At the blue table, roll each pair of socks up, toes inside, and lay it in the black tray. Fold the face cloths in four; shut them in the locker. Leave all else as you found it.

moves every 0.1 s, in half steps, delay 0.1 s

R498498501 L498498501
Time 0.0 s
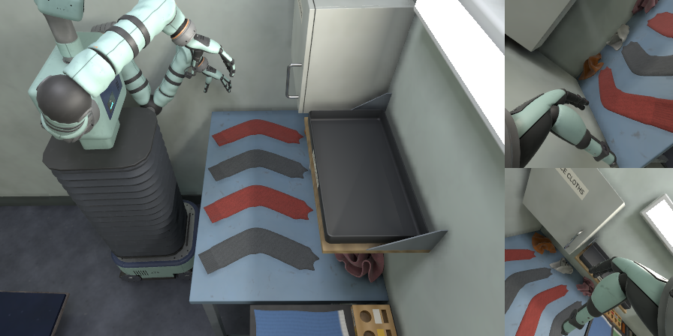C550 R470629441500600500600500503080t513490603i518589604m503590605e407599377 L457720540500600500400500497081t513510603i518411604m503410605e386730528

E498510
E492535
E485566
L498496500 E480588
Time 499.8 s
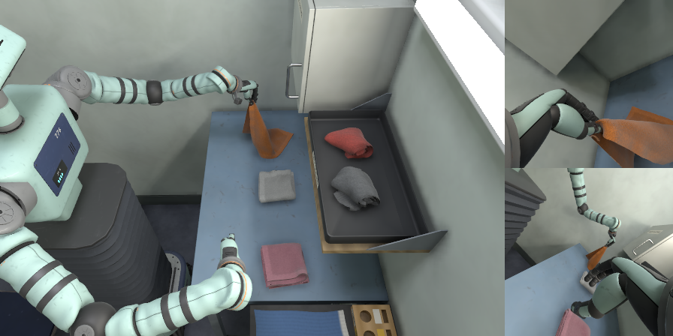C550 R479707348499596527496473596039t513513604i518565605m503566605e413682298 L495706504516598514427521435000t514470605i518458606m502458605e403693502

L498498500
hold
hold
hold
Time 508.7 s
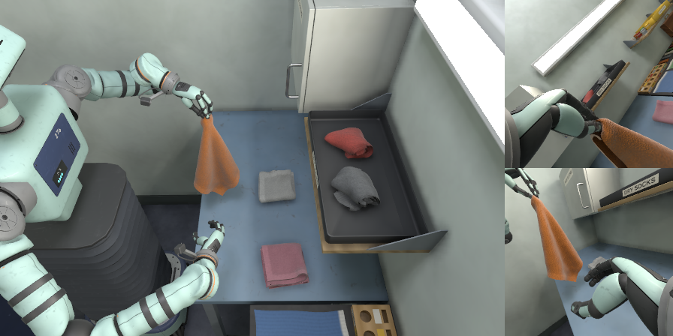C550 R459716372448550569580500560039t513513604i518565605m503566605e398696293 L462662435545588485417548529000t516469605i518457606m503459604e409682504

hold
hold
L500496504510500499500
L501496508522498498500
L503496510524498496500
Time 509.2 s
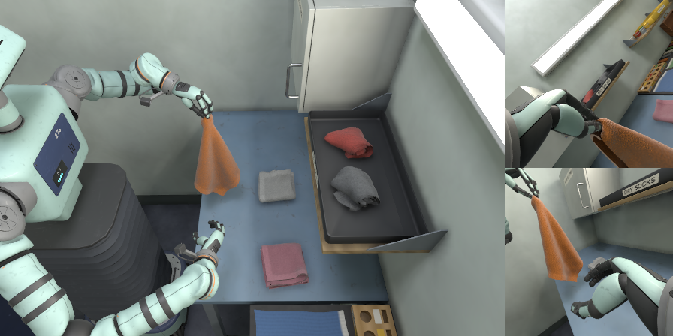C550 R459716372448550569580500560039t513513604i518565605m503566605e398696293 L462662436545588487417547530000t516469605i518457606m503459604e410681504

L503498510524498496500
L501498510526498496500
L501496510526498496500
L501496510524496496500
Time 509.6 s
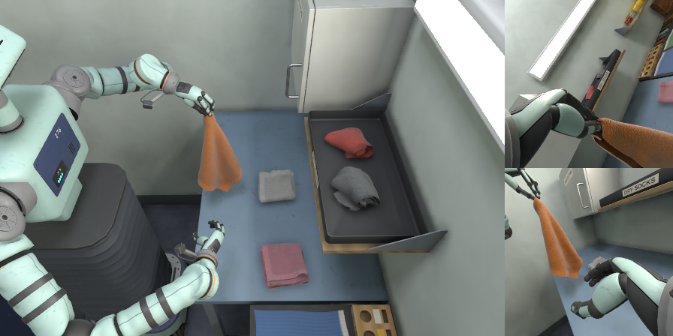C550 R459716372448550569580500560039t513513604i518565605m503566605e398696293 L463662439548588505418542537000t516469605i518457606m503459604e412675505

L503496508524496498500
L503498508526498498500
L501498510526498496500
L501496510524498496500
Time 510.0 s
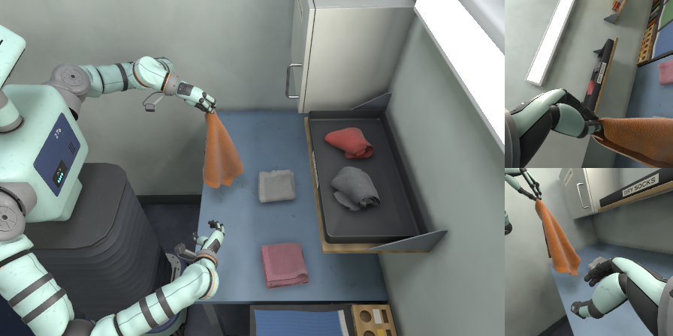C550 R459716372448550569580500560039t513513604i518565605m503566605e398696293 L464662441549584524417536543000t516469605i518457606m503459604e415670505

L501498510524498496500
L501498510524498496500e509494491
L503498508524498498500
L503498508526498498500
